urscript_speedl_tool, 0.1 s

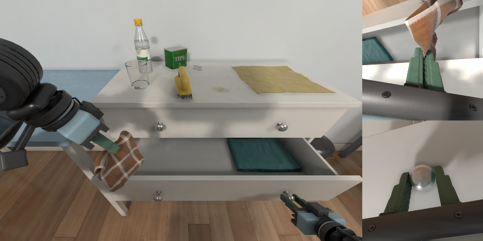R 396 537 198, -1 56 83, -100 0 -1, 34. L -165 259 209, 31 93 20, -82 17 54, 3. Base. Head 0 40. Camera 1107, 0 64 77, 100 0 0

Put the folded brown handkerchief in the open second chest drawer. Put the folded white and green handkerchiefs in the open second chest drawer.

speedl(in_tool([0.042, 0.001, -0.060, 0.00, 0.00, 0.00]), a=5) # right
rq_move(255) # right
speedl(in_tool([0.000, 0.000, 0.000, 0.00, 0.00, 0.00]), a=5) # left
rq_move(255) # left
set_base([0.000, 0.000, 0.00])
set_head([0.00, 0.00])
